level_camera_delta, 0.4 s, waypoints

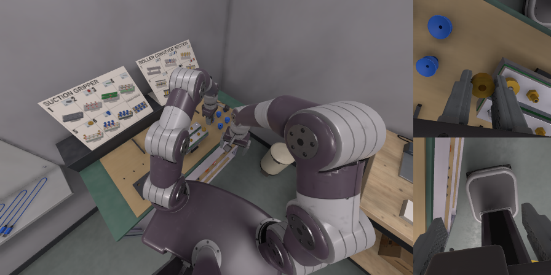R 123 569 317, 0 100 0, 92 0 -38, 94. L 21 632 539, 1 100 0, -49 0 -87, 26. Base. Camera 1631, 0 83 55, 100 0 0

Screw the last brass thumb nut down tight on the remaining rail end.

R500500500500500500500 L461494506499411501474
